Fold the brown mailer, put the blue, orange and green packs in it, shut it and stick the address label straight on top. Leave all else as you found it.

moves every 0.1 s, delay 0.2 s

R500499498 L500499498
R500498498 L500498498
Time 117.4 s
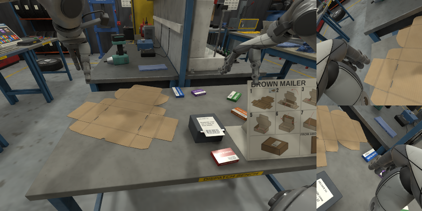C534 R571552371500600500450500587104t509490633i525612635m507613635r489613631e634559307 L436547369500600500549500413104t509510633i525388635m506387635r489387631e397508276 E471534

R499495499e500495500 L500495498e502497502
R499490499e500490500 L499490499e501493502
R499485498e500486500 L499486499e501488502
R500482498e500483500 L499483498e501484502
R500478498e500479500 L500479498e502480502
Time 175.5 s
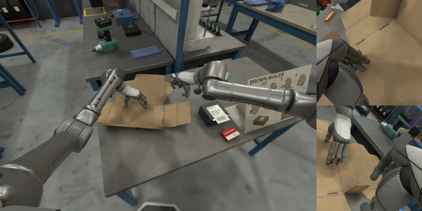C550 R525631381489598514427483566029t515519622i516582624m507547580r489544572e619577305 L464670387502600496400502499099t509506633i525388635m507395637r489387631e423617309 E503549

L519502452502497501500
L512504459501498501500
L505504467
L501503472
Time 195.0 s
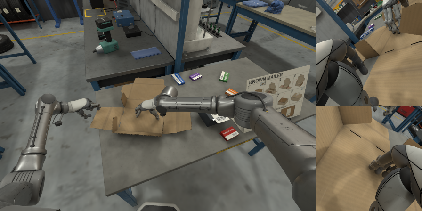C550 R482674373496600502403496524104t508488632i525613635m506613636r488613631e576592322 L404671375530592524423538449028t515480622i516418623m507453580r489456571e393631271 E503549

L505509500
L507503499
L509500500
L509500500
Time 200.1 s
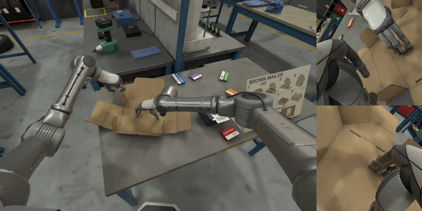C550 R482674373496600502403496525104t508488632i525613635m507613636r488613631e576592322 L441645399506596527400505502017t516473622i517426623m507453580r489456571e403613306 E503549

L504527510t500499500i500501500m500499500r500499500
L502528506t500496499i500504499m500500499r500499500
L501529505t499503501i499496502m500500501r500500501
L501527504
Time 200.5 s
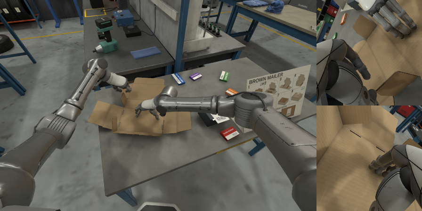C550 R482674373496600502403496525104t508488632i525613635m507613636r488613631e576592322 L445656408503594533400501507008t517467621i518432622m507453579r489457570e410611311 E503549

Rm500493501 L501517503
Li500499500
hold
hold
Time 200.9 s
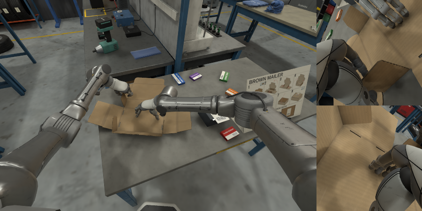C550 R482674373496600502403496525104t508488632i525613635m507613635r488613631e576592322 L445666410503594534400501507013t516470622i518428624m507453580r489457571e414611312 E503549

Lt500498500i500502500
Lt501495500i501505500
hold
Rm499493502 Lt501495500i501505500
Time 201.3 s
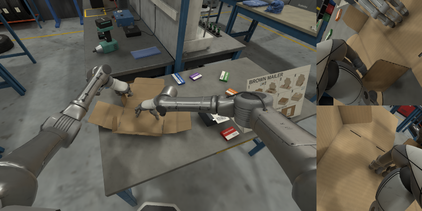C550 R482674373497600502403497525104t508488632i525613635m507613635r488613631e576592322 L445666410503594534400500507012t516469622i518429624m507453580r489457571e414611312 E503549

Lt501495500i500505500
Lt501495500i500505500
Rm500493503 Lt501495500i500505500
Lt500500499i501505500
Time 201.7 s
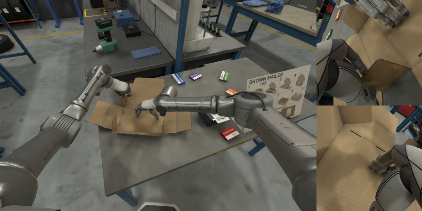C550 R482674373497600502403497524104t508488632i525613635m506613635r488613631e576592322 L445666410503594534400500507003t517463622i519435624m507453580r489457571e414611312 E503549

Li501505500
Lt500501500i501506500
Lt500499500i500501499
Lt501493498i501505496m500500499r500500499
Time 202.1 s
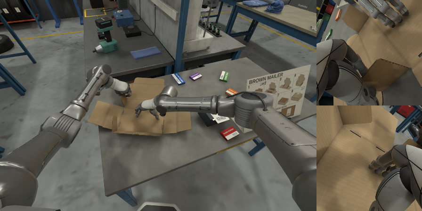C550 R482674373496600502403496525104t508488632i525613635m507613636r488613631e576592322 L445666410503594534400500507000t517463622i520441624m507453580r489457571e414611312 E503549

Lt502485494i502511492m500500497r500500497
Lt502478490i503517488m500500496
Lt502478490i503515490r500500497
Lt502478491i503515491m500500497r500500497
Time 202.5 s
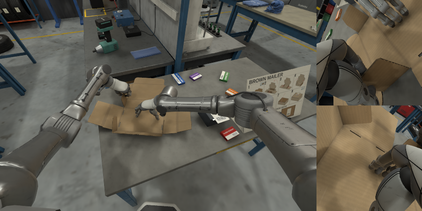C550 R482674373496600502403496525104t508488632i525613635m507613636r488613631e576592322 L445666410503594534400500507000t518461622i520446620m507452579r489457570e414611312 E503549

Lt502481492i503513492m500500497r500500497
Lt501482493i502512493m500500497r500500497
Lt501485494i502509495m500500497r500499497
Rm499493501 Lt501485494m500500497r500499497
Lt501485494m500500497r500499497
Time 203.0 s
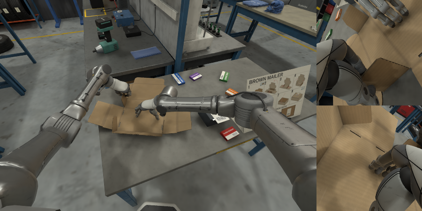C550 R482674373496600502403496525104t508488632i525613635m507613636r488613631e576592322 L445666410503594534400500507000t518460622i520446621m507452575r489457566e414611312 E503549

Lt501485494m500500497r500499497
L501499499t501485494m500500497
L500493493t501485494m500500497r500499499
L500487486t501485494m500500497r500498499
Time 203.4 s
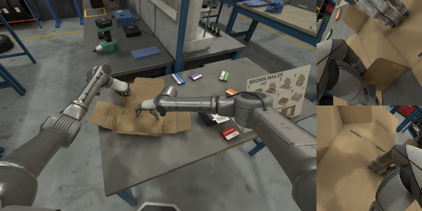C550 R482674373497600502403496524104t508487632i525613635m506613635r488613631e576592322 L445666410503594534400500507000t518460622i520446621m507451573r489455562e414611312 E503549

L499485480t501484493i502511493m500500497
L498486478t501485493
L498489477t501483492i503514490m500501498
Rm500493503 L498492476t502481491i503516489
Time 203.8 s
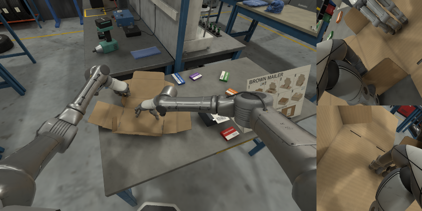C550 R482674373497600502403497524104t508487632i525613635m506613635r488613631e576592322 L445662405503594534400500507000t518459622i520445622m507450570r489453560e410615307 E503549

L499495475t502480491i503517488
L499499474t502478490i504519487
L498502474t502478490
Rm499493502 L498506474t502478490
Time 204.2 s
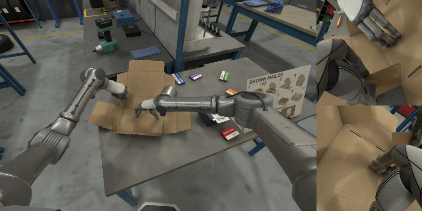C550 R482674373497600502403496524104t508487632i525613635m507613635r488613631e576592322 L444659396502594535400500507000t518459622i520445622m507451568r489453560e404620299 E503549

L498510476t502479490e497513480
L499513478t502479490
L500513485t502479490
L500511492t501479490
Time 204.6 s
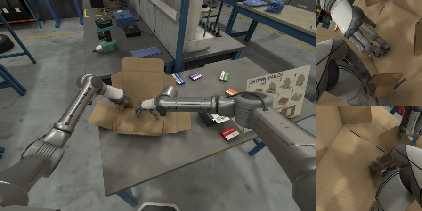C550 R482674373496600502403496524104t508488632i525613635m507613635r488613631e576592322 L443660387503594535400500507000t518459622i520445622m507451568r489453560e401625291 E503549

L500508498t501479490
Lt501479490
Lt501479491
Lt501479491
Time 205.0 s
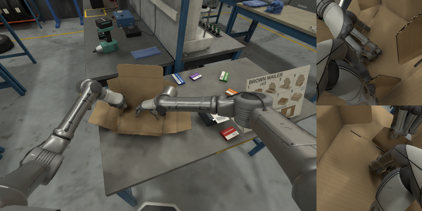C550 R482674373497600502403496524104t508488632i525613635m506613635r488613631e576592322 L443663383503594535400500507000t518459622i520445622m507451568r489453560e400627287 E503549

R503511498i500499501m499492502 Lt501479491
R503503498t500503501i500503498m499496500r500503499e499497502 Lt501479491
R503492497498501499500t500501500i500509496m500501498r500506497 Lt501479491
R502472496499506500500t500497498i500512494m500502496r500508495 Lt501479491
R501452493500512502500t499493496i501512494m501511494r500508495 Lt501479491
R502447490501516502500t499491495i501510494m500511495r500506496 Lt501479491
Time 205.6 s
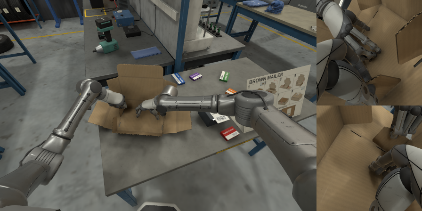C550 R483673372497600501403497524104t509490632i524612635m506611635r488616630e577590322 L443663382503594534400500507000t518459622i520445622m507451568r489453560e400627287 E503549

R503455489501517502500t499493497i501508495 Lt501479491i504519486
R503468489502517502500i500507495 Lt501479491
R505479489502518502500t500498499i500506496m500501500 Lt501479491i504520486
R506487488503519502500i500505496 Lt501479491
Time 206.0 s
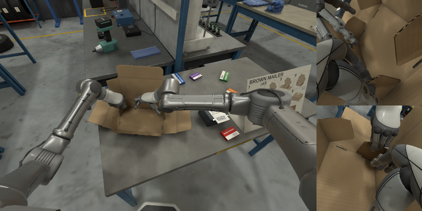C550 R483654369495600503410495543104t508481628i525621631m506623629r488624625e586588320 L443663382503594534400500507000t518459622i520445622m507451568r489453560e400627286 E503549

R507491488503520502500 Lt501479491
R508494488503520501500 Lt501479491
R508496488503520501500 Lt501479491
R507497487503520501500 Lt501479491
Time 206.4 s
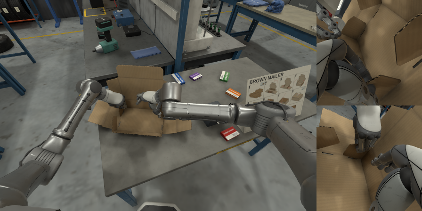C550 R485648365494599508425490565104t508479627i525623630m506624629r488624625e591598314 L443663382503594534400500507000t518459622i520445622m507451568r489453560e400627286 E503549

R507499487503520501500 Lt501479491
R508499488503520501500 Lt501479491
R508500487503519500500e490518489 Lt501479491
R508500487503520500500e488517490 Lt501479491
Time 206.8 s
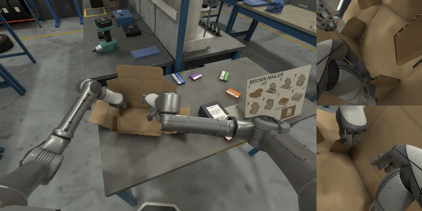C550 R488646361494599513446486583104t508479627i525623630m506624629r488624625e590608307 L443663382503594534400500507000t518459622i520445622m507451568r489453560e400627286 E503549

R507500487503520500500e486518490 Lt501479491
R507500488503520501500e484518489 Lt501479491
R507500488503520501500 Lt501479491
R508500487503520500500 Lt501479491i504520485
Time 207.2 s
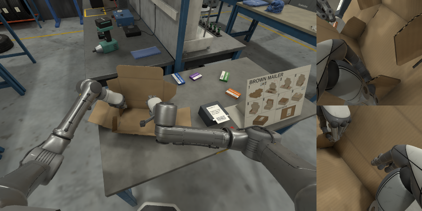C550 R492646356497598518471482594104t508479627i525623630m506624629r488624625e586616302 L443663382503594534400500507000t518459622i520445622m507451568r489453560e400627286 E503549

R508501487502520500500 Lt501479491
R507502488502519500500 Lt501479491
R507503489503519500500e481512492 Lt501480491
R506506490503517500500 Lt500480491
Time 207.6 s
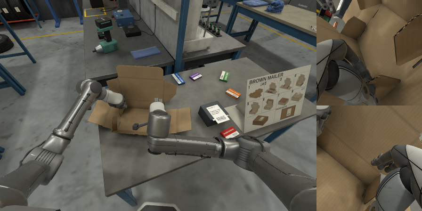C550 R495647352501598522498478598104t508479627i525623630m506624629r488624625e579624297 L443663382503594534400500507000t518459622i520445622m507451568r489453560e400627286 E503549

R506510492502515500500 Lt500480491
R505520495501510500500 Lt500479491
R503526497500505500500 Lt500480491
R502520499 Lt500480491
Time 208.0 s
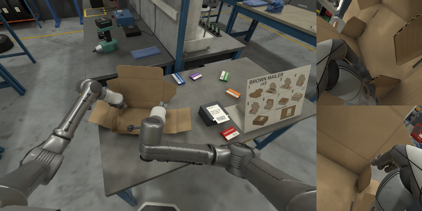C550 R498649349506597525522475594104t508479627i525623630m506624629r488624625e573629293 L443663382503594534400500507000t518459622i520445622m507451568r489453560e401627286 E503549

R501508499 Lt500480491
Lt500480491
Lt500480492
Lt500480492
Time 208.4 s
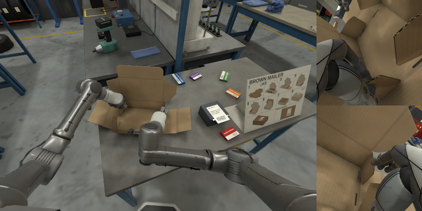C550 R498657348507597524526475593104t508479627i525623630m506624629r488624625e572631289 L443663382503594534400500507000t518459622i520445622m507451568r489453560e401627286 E503549

Lt500480492
Lt500480492
R502498500 Lt500480492
Re501497504 Lt500480492
Lt500480492
Lt500480492
Lt500480492
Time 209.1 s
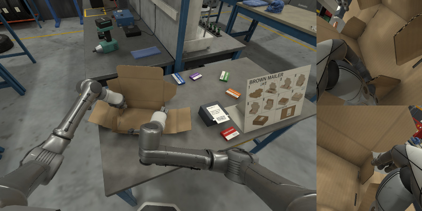C550 R498656348507597524526475593104t508479627i525623630m506624629r488624625e572631290 L443663382503594534400500507000t518459622i520445622m507451568r489453560e401627286 E503549

Lt500480492
Lt500480492
Lt500480492
Lt500480492
Lt500480492
Lt500480492i504521484
Lt500480492
Lt500480492
Lt500480492
Lt500480492
Lt500480492
Lt500480492
Lt500480492
Lt500480492
Lt500480492
Lt500480492
Ri501504497 Lt500480492
Lt500480492
Lt500480492
Ri500504497 Lt500480492
Ri500504497 Lt500480492
Ri500504497 Lt500480492
Ri500504497 Lt500480492
R501502500503501499500i500504497 Lt500480492
R502508502507501498500i500504497 Lt500480492
R503510506507501498500 Lt500480492
R503505512503501499500 Lt500480492
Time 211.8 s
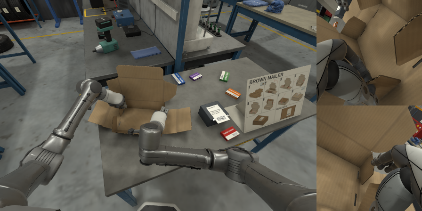C550 R499656348507596526526473593104t508479627i525623630m506624629r488624625e572631290 L443663382503594534400500507000t518459622i520446622m507451568r489453560e401627286 E503549

R502500515498501501500i501504497 Lt500480492i505521483
R502497516496500502500i501504497 Lt500480492
R503497517496500501500e501492510 Lt500480492
R503497517497500501500i500504497e500491511 Lt500480492
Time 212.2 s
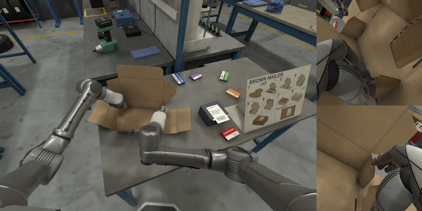C550 R499659353509595530527469591104t508479627i525623630m506624629r488624625e572630291 L443663382503594534400500507000t518459622i520446622m507451568r489453560e401627286 E503549

R502498514497500502500i500504497 Lt500480492
R501501507495500502500i500504497 Lt500480492
R501504502494500502500i500504497 Lt499480492
R501505499493500502500t500500501i500504497 Lt499480492
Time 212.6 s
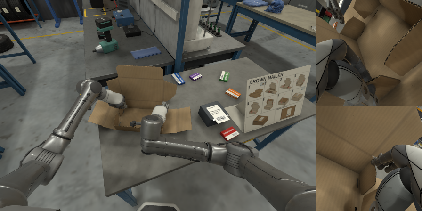C550 R500658359507597525527474593104t508479627i525623630m506624629r488624625e572628294 L443663382503594534400500507000t518459622i520446622m507451568r489453560e401627286 E503549

R501505499493500502500i500504497 Lt499480492
R501505499493500503500 Lt499480492
R500506500494502502500i501504497 Lt499480492
R498507502496507501500i501504497m501498501 Lt499480492
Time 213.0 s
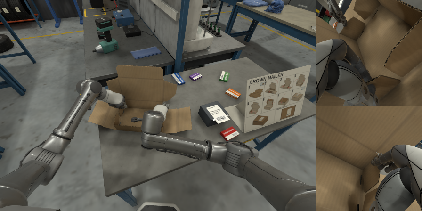C550 R500660360505599515528484595104t507478627i524623630m506624628r488624625e571628294 L443663382503594534400500507000t518459622i520446622m507451568r489453560e401627286 E503549

R495508504497510501500i501504497 Lt499480492
R495509505498512501500t500501500i500504497m501497503 Lt499480492
R495509505498512501500i500504497e478500502 Lt499480492
R495509504497513501500i500504497m502496504e477499503 Lt499480492
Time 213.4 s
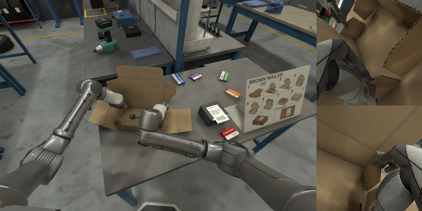C550 R498660361505599513536486592104t507478627i525623630m506626626r488624625e566628295 L443663383503594534400500507000t518459622i520446622m507451568r489453560e401627287 E503549

R496509504497510501500i500504497 Lt499480492
Ri500504497m501495504 Lt499480493
R501508502496502502500i500504497m501494505 Lt499480493
Rt500502500i501504497m501493505 Lt499480493
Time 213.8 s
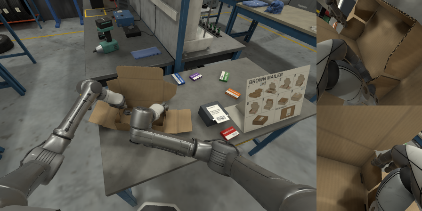C550 R496661363508599514550484585104t507478627i525623630m506627627r488624625e558628296 L444663383503594534400500507000t518459622i520446622m507451568r489453560e401627287 E503549

Ri501504497m501492505 Lt499480492
Ri501504497 Lt499487495i503515489
R503508500i500504497m502492504 L501501501t500497499i501504498
Ri500504497m502491504 L501500501t500501500i500499500
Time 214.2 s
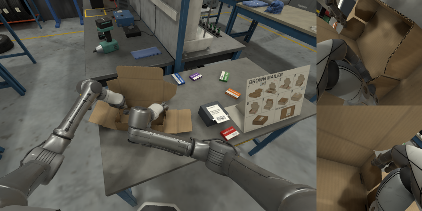C550 R495661363509599514552483584104t508480627i525623630m506627628r488624625e556627296 L444663383503594534400500507000t518459622i520446622m507451568r489453560e401627287 E503549

Ri500504497 L501499501
Rt500499500i500504497m501490505 L500498501t500501500
Ri500504497 L500497501i500499500
Ri500504497m501489505 L500491498t499503500i499496500
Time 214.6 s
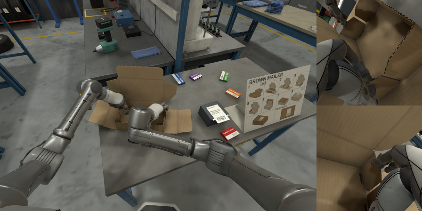C550 R496661363509599514552483584104t508480627i525623630m507626628r488624625e557628296 L444663383503594534400500507000t518461622i520444622m507451568r489453560e401627287 E503549

L500474491t499507500i498489500m500502503r500502504
Ri501504497 L495460486499500500500t499510500i498485501m500502505r500503507
Ri501504497m501489504 L485459487496500499500t498511500i498486501m500501509r500503508
Ri501504497m501488504 L472466490492501498500t498511500i498488501m500501508r500501506
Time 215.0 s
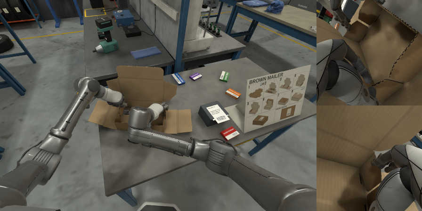C550 R496660363509599514552483584104t508479627i524623630m506626629r488624625e557627296 L443656380503594534400500507004t517465622i519437622m507453569r489454562e399627287 E503549

Ri500504497 L460474495488501497500i499492500m500500507r500501504
Ri500504497m501487504 L452480498486501496500t499504500r500500503
Ri500504497 L448483499485501495500t500501500i500498500e483472516
Ri500504497 L448482499485502495500e482468517
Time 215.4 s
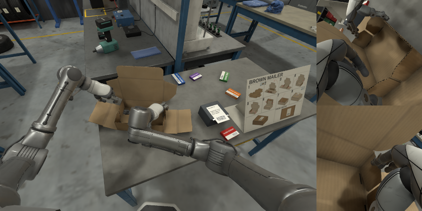C550 R496661363509599514552483584104t508479627i525623630m507625628r488624625e557627296 L431644376506597523400504508023t515477622i517422623m507454579r489457570e391620288 E503549

Ri500504497 L448482499485502496500e475457518
Rt500500501i500504497m501487505 L454484499487501497500e474454516
Ri501504497 L472490499492500498500e484469510
Ri501504497 L491496499
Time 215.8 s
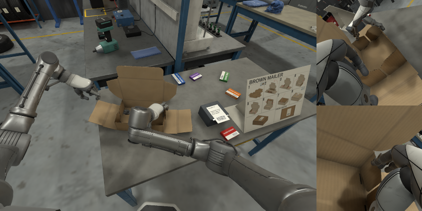C550 R496661363509599514552483584104t508479627i525623630m507625628r488624625e557627296 L410637375513599503401513508024t515477622i517421623m507453580r489456571e382607294 E503549

Ri501504497m501486505
Rt500502501i500504497
Rt500503501i500504497m501485504 Li500500501
Ri500504497 Lt499503504i500494506m499500507
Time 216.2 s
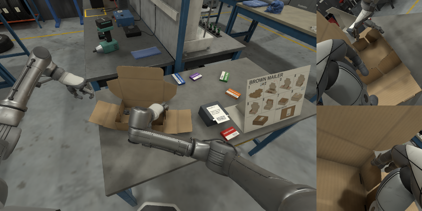C550 R496661363509599514552483584104t507477627i525623630m507625628r488624625e557628296 L405635374514599499401514508024t515477622i517421623m507453580r489456571e378599295 E503549

Ri500504497 Lt497513510i502483511m498493527
Rt500503500i500504497m500485504 Lt495525511i504473510m498467548
Ri500504497 Lt495528507i505474505m498441547
Ri500504497m500484505 Lt497520501i506487502m499448528
Ri501504497 Li505496500m503464507
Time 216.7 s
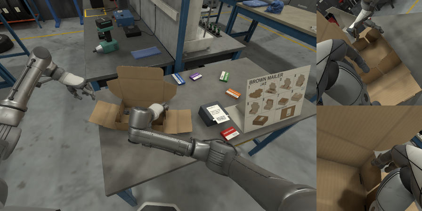C550 R496661363509599514552483584104t507478627i525623630m507625628r488624625e557628296 L405636374514599499401514508048t512489632i518404634m505447608r489456571e378599295 E503549

Ri501504497 Lt500504499i504499500m503484500
Ri501504497
Ri500504497
Ri500504497m501483505 Li500499500
